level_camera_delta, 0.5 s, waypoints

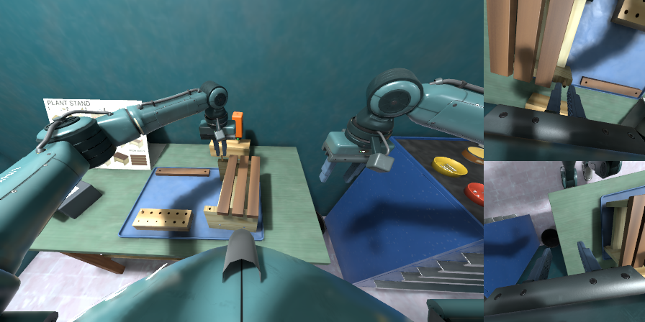R 236 314 257, -1 100 0, -100 -1 1, 50. L -75 392 436, 1 100 0, -100 1 3, 13. Base. Head 0 45. Camera 559, 0 71 71, 100 0 0

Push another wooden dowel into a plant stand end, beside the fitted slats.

R500500500 L501510498500500500487 B500500500
